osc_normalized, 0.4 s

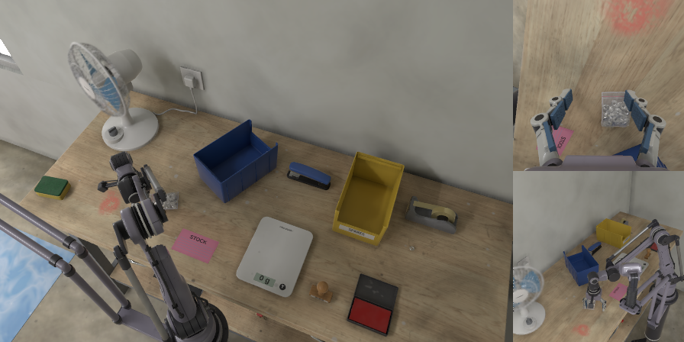R 270 333 35, 0 0 -100, 91 42 0, 88. Camera -204 -298 1156, 53 26 -81, 39 -92 -3

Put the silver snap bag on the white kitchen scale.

[0.275, -0.148, -0.019, 0.001, 0.001, 0.038, -0.65]
